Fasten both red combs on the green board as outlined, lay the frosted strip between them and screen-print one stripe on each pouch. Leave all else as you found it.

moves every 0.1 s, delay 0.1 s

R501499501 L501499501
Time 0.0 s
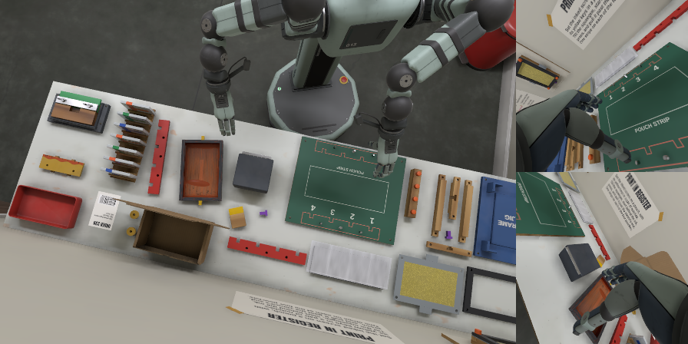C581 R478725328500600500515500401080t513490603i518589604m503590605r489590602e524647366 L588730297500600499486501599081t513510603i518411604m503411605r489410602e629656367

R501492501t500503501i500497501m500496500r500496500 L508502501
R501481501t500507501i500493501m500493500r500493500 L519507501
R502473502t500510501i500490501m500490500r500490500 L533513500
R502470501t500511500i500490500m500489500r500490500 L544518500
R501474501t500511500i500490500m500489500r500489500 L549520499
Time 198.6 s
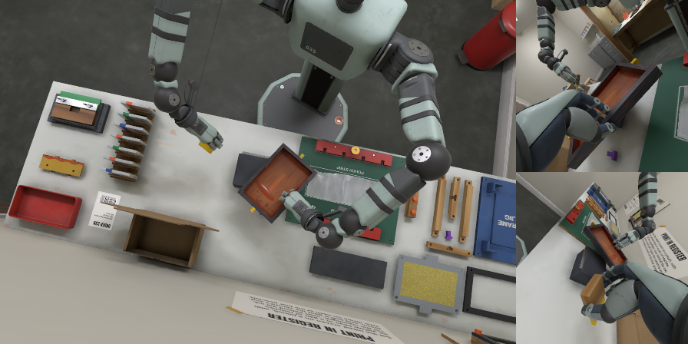C581 R463731313502600495580496440044t514511605i518567605m504567605r490558602e458648386 L526742268487597519568523430006t513472604i523454605m503454605r489454602e598673285

R500499501 L500499502
L499499502i499516492
R500500501
Rr500499500
hold
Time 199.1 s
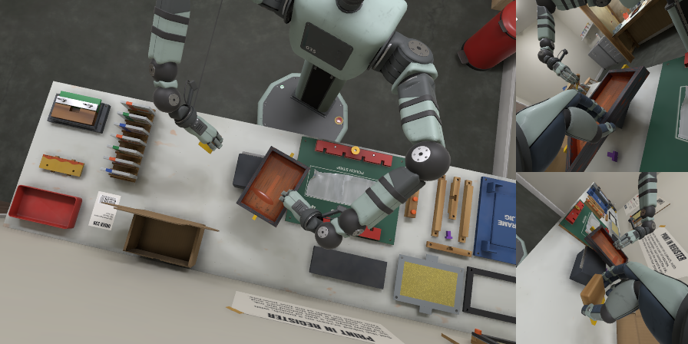C581 R463731313502600495580496440044t514511605i518567605m504567605r490559602e458648386 L526742268487597519568523430006t513471604i515452605m503454605r489457601e597673285

hold
Lt499475489 B498503503
Rr500501500 B494512513
B488524526
B481536538
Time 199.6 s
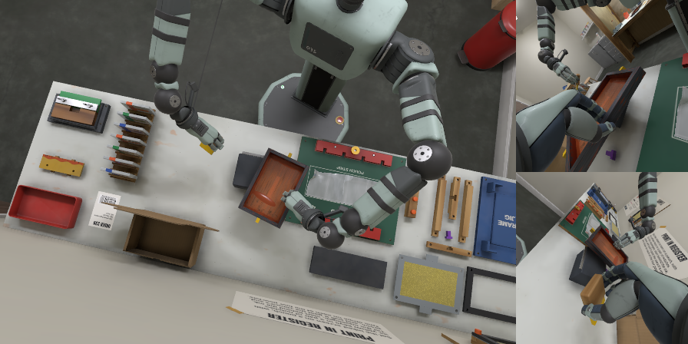C581 R465732311502600495581495442044t514511605i518567605m504567605r490558602e461648384 L529742268487597518569522431005t513471604i514451605m503454605r490458601e601673285

B475545547
R506497501r500499500 B472550554
B471552557
Lt498476488i502518492r501503499 B471552556
B473548551
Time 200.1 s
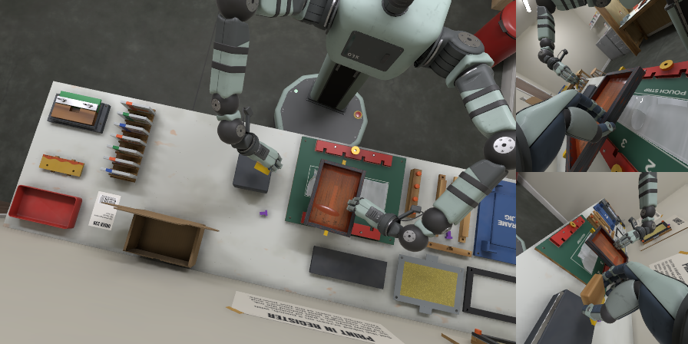C581 R512731294502600495590496457044t514511605i518567605m504567605r490558602e493648366 L583742263483597516580523445005t513471604i514451605m503454605r490458601e649673293

Rr500501500 B477540544
B483530534
Lt502472488i494511494m501507497r501509496 B490519521
hold
Rr500499500
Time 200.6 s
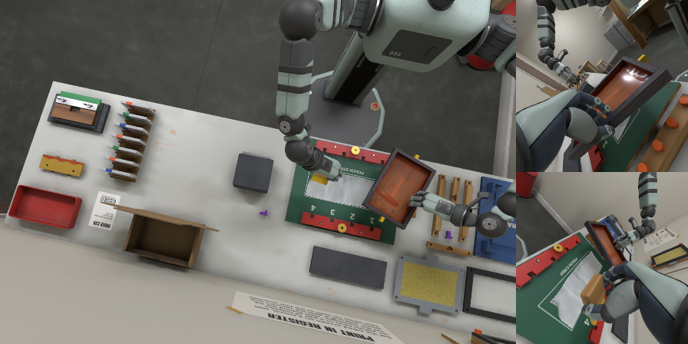C581 R551731288503600496596496471044t514511605i518567605m504567605r490559602e521648355 L626742267481597513588523458006t509474604i522456604m503454605r490453603e686673307

hold
Lt504472489i496514494r501509495
L505498503
Rr500501500
hold
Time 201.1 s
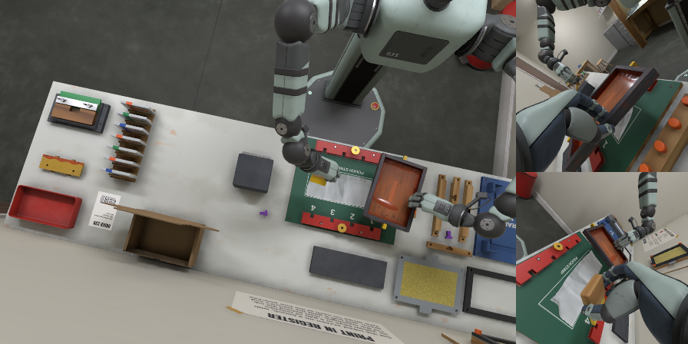C581 R550731287503600496596495471044t514511605i518567605m504567605r490558602e521648355 L624742267481597513588523457006t511472604i515452605m503454605r489456602e686673307

Lr501503499
hold
Rr500499500
R503499501 L501499502t499475489i503518492m501508496
R512501496 L501503501
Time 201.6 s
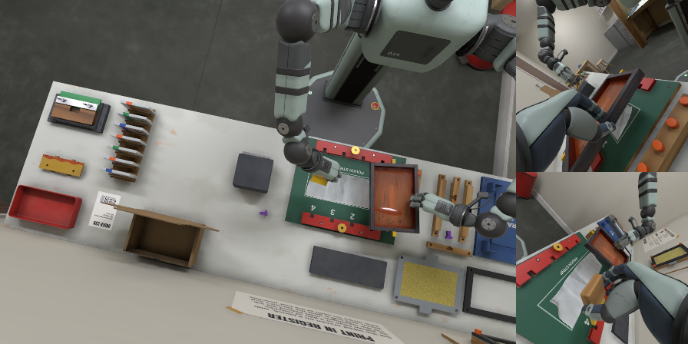C581 R550731287503600496596496471044t514511605i518567605m504567605r490559602e521648355 L624742267481597513588523458006t513471604i513451606m503454605r490458601e686673307

R523505489 L501507499
R534508483r500501500 L501512498
R542510480 L501516498
R544510479 L501519499
R542509480499501500500 L501518500
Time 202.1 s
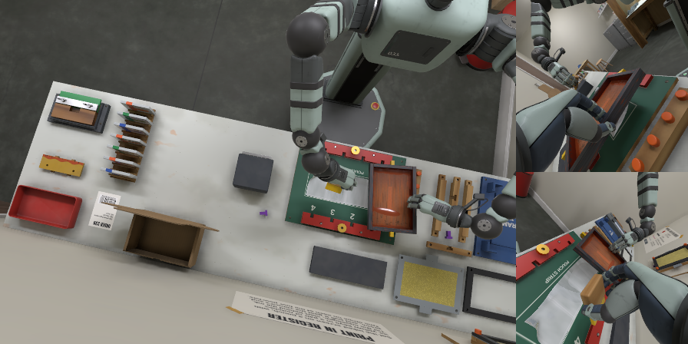C581 R564735280503600496596496471044t514511605i518567605m504567605r490559602e528651346 L625748266481597513588523458006t513471604i514451606m504454605r490458601e685677305

R536507484r500499500 L501515500499501500500t498475488i503518492
R529506487 L501512499
R520504491 L500509499
R512502494 L500506500
R506500498r500501500
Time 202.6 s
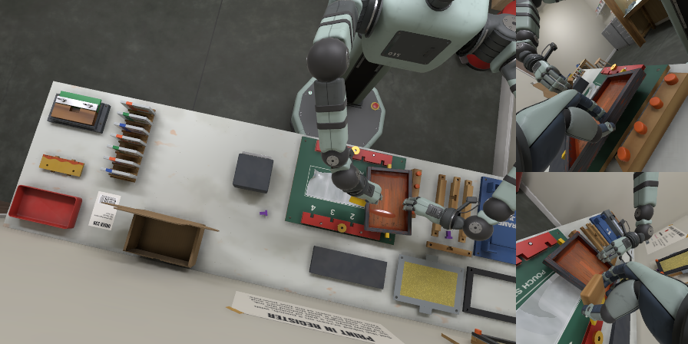C581 R582739271503600495595496470044t514511605i518567605m504567605r490558602e538657337 L625756264482597513587522457006t513471604i514451606m504454605r490458601e683682303

L499499501
hold
Lt497475489i503519492r500502499
Rr500499500
hold
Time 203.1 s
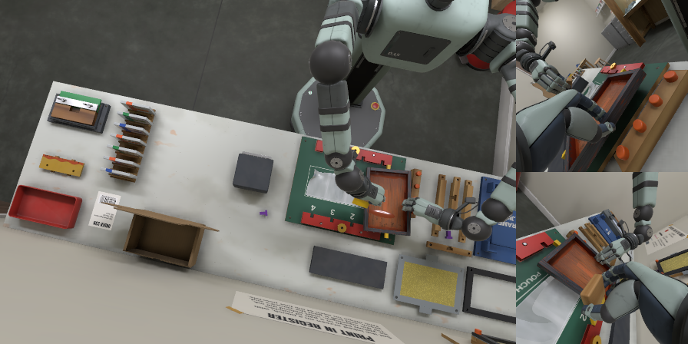C581 R584739270503600495595495470044t514511605i518567605m504567605r490559602e539657336 L625757264482597513587522457006t513471604i514451606m504454605r490458601e682683303

hold
L500501503501501502500
Rr500501500 L500504504502501504500
L500507505503502506500
L500509506504502508500i502517492r501505498
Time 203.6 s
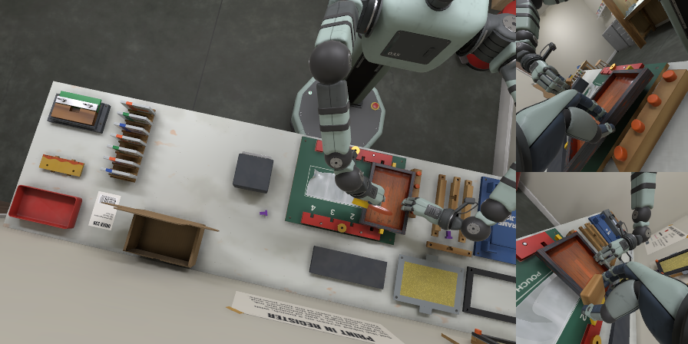C581 R584739270503600495595495470044t514511605i518567605m504567605r490558602e539657336 L625758265479597514586525456006t511472604i515452606m504454606r489456602e683685303

L500509505504502507500
Rr500499500 L500508504504502506500
L499508504
L498508503
L495505501
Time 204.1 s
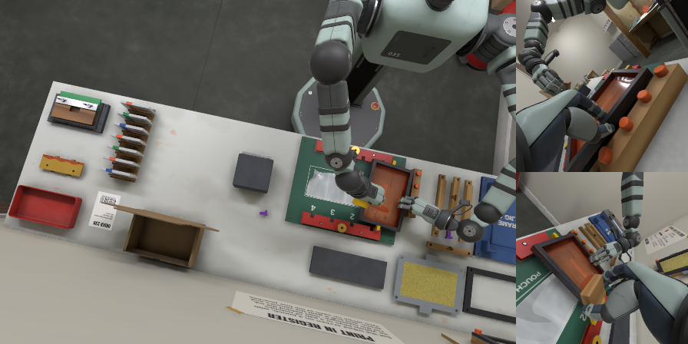C581 R584739270503600495595495470044t514511605i518567605m504567605r490558602e539657336 L625763266470593522581537455006t511472604i514452605m504454606r489456602e683696303

Rr500501500 L493502501
L493500505
L493499508
L493499506
Ri499481496r500499500 L493499502
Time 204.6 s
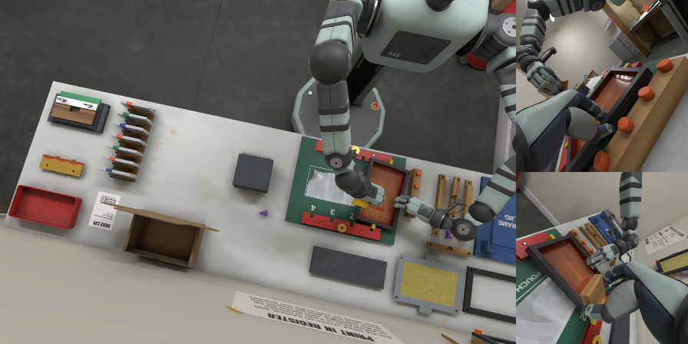C581 R584739270503600495595495470044t514511605i518567605m504567605r490559602e539657336 L622765267470593522582537456006t510472604i514453605m504454606r489456602e682696302

L493499501t501474488i503517492
R499500501 L495500502499500499500
L498500502498500494500
Rr500501500 L500500501497500489500
L501500501498500491500
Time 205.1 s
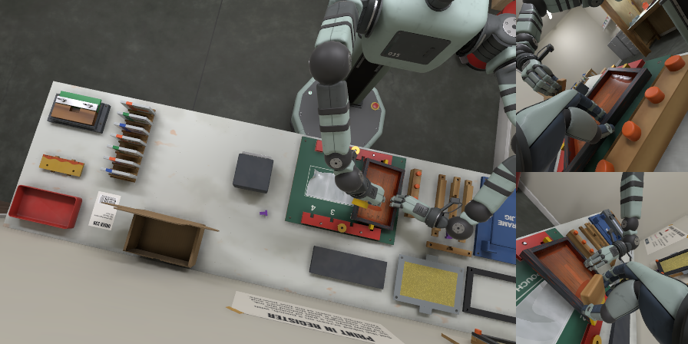C581 R584739270503600495595496470044t514511605i517567605m504567605r490558602e539657336 L619766268473594520583533455006t511472604i514453605m504455605r489457602e680695302

L501499502499500496500
hold
Ri500482497r500499500
hold
hold
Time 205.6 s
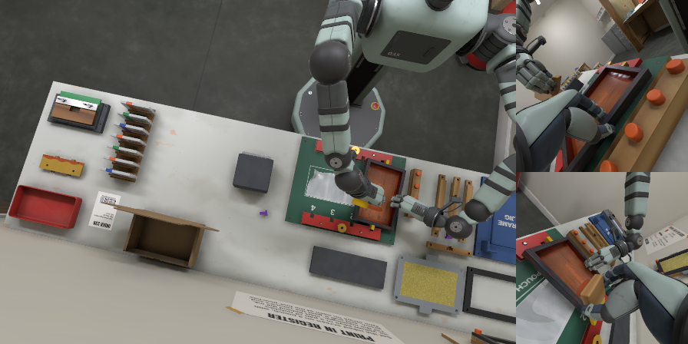C581 R584739270503600495595495470044t514511605i517567605m504567605r490559602e539657336 L620766268481596518585525455006t511473604i514454604m504455605r489458601e678691302

hold
Rr500501500 L500498501
L500494501t502472488m500506497
L499490502
L499488502
Rr500499500 L500486501
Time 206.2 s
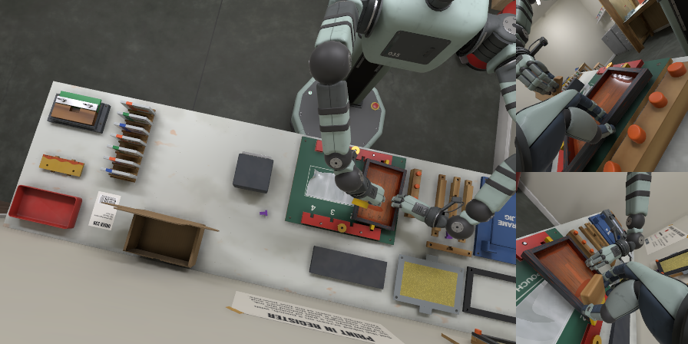C581 R584739270503600495595495470044t514511605i517568605m504567605r490559602e539657336 L620764268481596519585525455006t511473604i514453605m504455605r489458602e678689302

L500487501
L500488501
hold
Rt501531492r500501500 L500497502
hold
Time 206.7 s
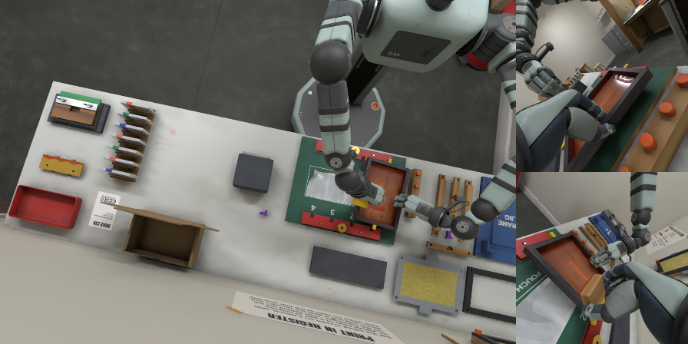C581 R584739270503600495595495470044t514511605i517568605m504567605r490558602e539657336 L620759268481597518585525454006t511473604i514453605m504455605r489457602e679686302

L500498501
hold
Rr500499500
hold
hold
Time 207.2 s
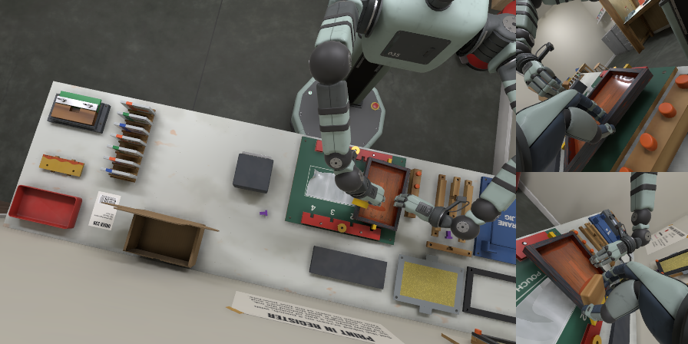C581 R584739270503600495595495470044t513511605i517568605m504567605r490559602e539657336 L620758268481596518585525454006t511473604i514453605m504455605r489457602e679686302

L504502501500499501500
Rr500501500 L508505501500497501500
L510508500500496501500
L510508500501496502500
L506509501
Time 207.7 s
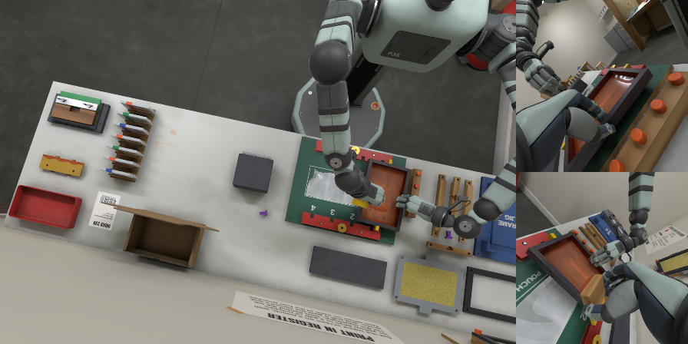C581 R584739270503600495595495470044t513511605i517568605m504567605r490559602e539657336 L622761267480596518587526458006t511473604i514453605m504455605r489457602e681687303

Rr500499500 L501508502
L496505501
L493502501
L492500504t503472487i503516493
Rr500501500 L493499507
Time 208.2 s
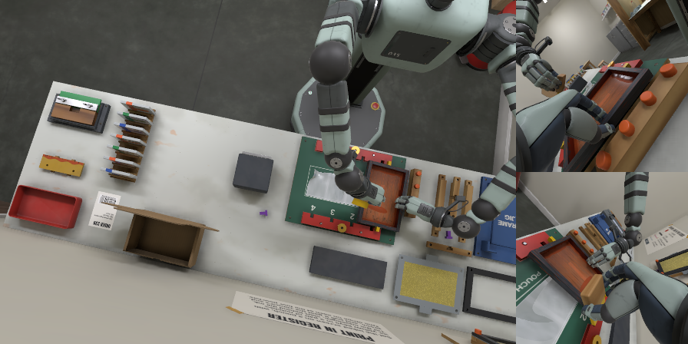C581 R584739270503600495595495470044t513511605i517568605m504567605r490558602e539657336 L623765267478596518587528460006t511473604i514453605m504455605r489457602e681690302

L493499506
L493500502
L494500501
Rr500499500 L496500502
L498500502499500499500
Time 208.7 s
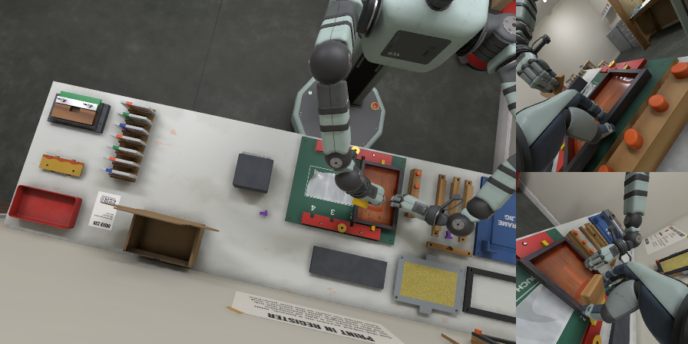C581 R584739270503600495595495470044t513511605i517568605m504567605r490559602e539657336 L619765268478596518587528460006t511472604i514453605m504454605r489457602e680690302

L500500501499500498500
L500499501499500498500
Rr500501500
hold
hold
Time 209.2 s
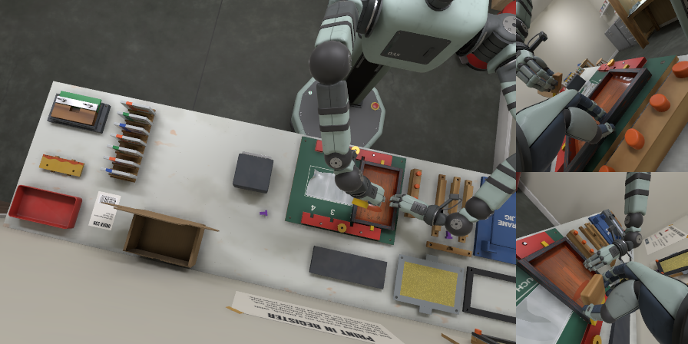C581 R584739270503600495595495470044t513511605i517568605m504567605r490558602e539657336 L619766268481597517588525459006t511472604i514453605m504454605r489457602e679689302

hold
Rr500499500 L500499502t501486495i502510496m500504498r500502499
Lt500501500i500501500m500501500r500501500
L500498502i500499500m500499500r500499500
L500497501i499499500
Rr500501500 L500497501t500499500i499499500m500499500r500498500
R501500500501500500500 L500496501t500500499i499499500m500499500r500498500
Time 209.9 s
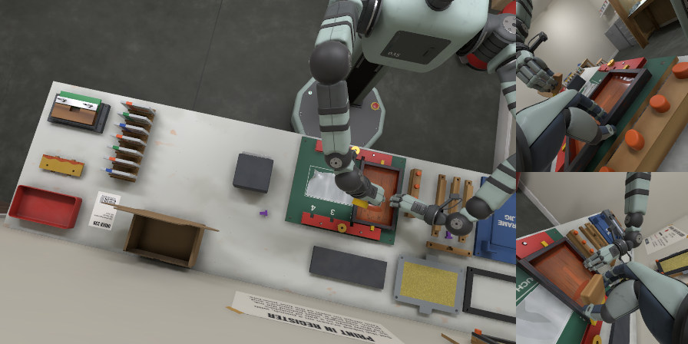C581 R584739270503600495595495470044t513511605i517568605m504567605r490558602e539657336 L619766268481597517588525459010t512475604i514451605m504453606r489456602e679689302

R509504496504500499500 L500494502t500504500i499495500m500495500r500495500
R518509491508501497500 L500492502t501507500i500493500m500491500r500489500
R526514485511501495500t501531492r500499500 L502490500t501505500i502493500r500489500
R531516481513500495500 L506487499t501501500i503496500
R528517483512500496500 L516488497498501500500i503498500m500498500
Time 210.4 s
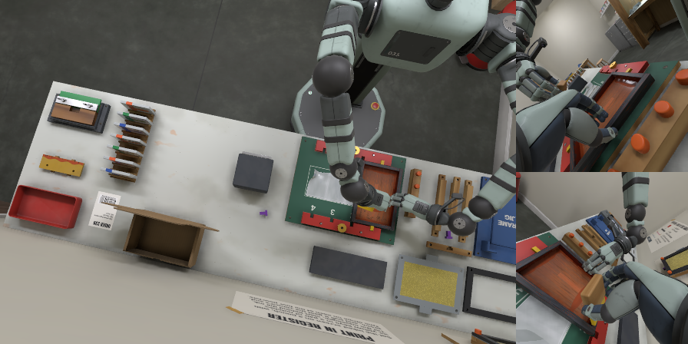C581 R591743266507600506595495469044t513511605i517568605m504567605r490559602e543667330 L619762268481597517588525459022t512480604i514445605m503445606r489446602e680687302

R521517489509500496500t502533491i500480496m500486497r500501500 L525489494497501501500i502499500
R512517495505500497500t502532491i500481496 L526490494497501501500t500499500i502500500
R504519499t501531492 L521491496497501501500i501500500
R500517501r500499500 L515494497498501500500
R499513502 L510496498
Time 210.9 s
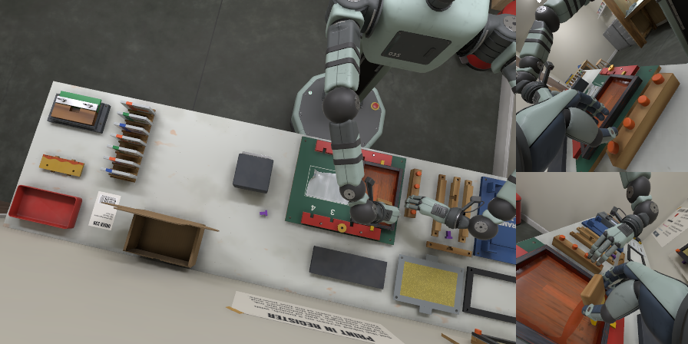C581 R601753261513597521595495468044t513511604i517567605m504567606r490559602e553688324 L631757265479597513587524457023t513479604i518443605m503443606r489443602e686683304

R499506502
L501499501499500500500
Rt503531492i500482497r500502500
R499499502
hold
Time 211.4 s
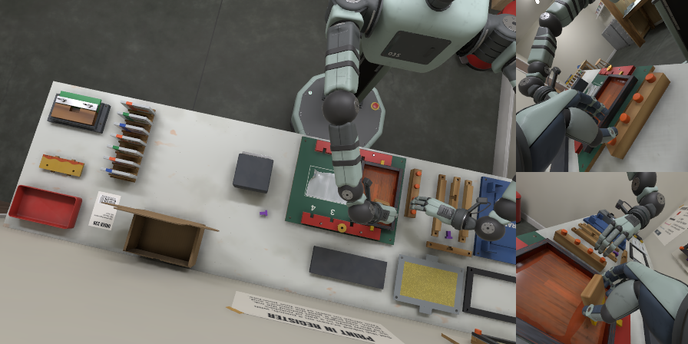C581 R601757261513597521595494468044t512511605i517567605m504567606r490558602e553690323 L634756264480597512587524456023t513479604i518443605m503443606r489443602e687682305

Rr500497500
L498499502
R499499503
Rr500503500
hold
